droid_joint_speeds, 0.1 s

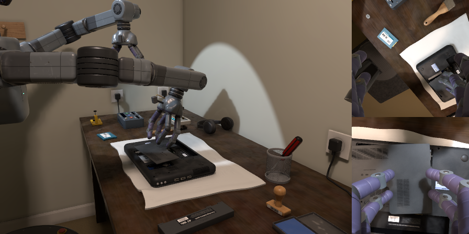R joints 93 41 -103 70 -76 103 110, 599 -223 840, -41 -6 -91, -15 99 0, 54, tips 22 -36 175, 22 37 176, -22 44 177, -22 -44 177. L joints 119 39 -99 92 -67 100 17, 550 80 1093, 0 1 -100, 82 -58 0, 151, tips 22 88 176, 22 -88 176, -22 -88 176, -22 88 176. Torso joints 523. Camera 263 -1191 1194, 38 89 -25, 92 -39 -1

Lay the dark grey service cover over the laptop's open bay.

[-0.06, 0.03, 0.02, -0.04, 0.07, -0.06, 0.22, 0.64, 0.000, 0.000, 0.000, 0.000, 0.000, 0.000, 0.000, 0.000, 0.000, 0.000, 0.000, 0.000, 0.00, 0.00, 0.00, -0.01, 0.00, 0.00, 0.00, 0.00, 0.000, 0.000, 0.000, 0.000, 0.000, 0.000, 0.000, 0.000, 0.000, 0.000, 0.000, 0.000, 0.000]
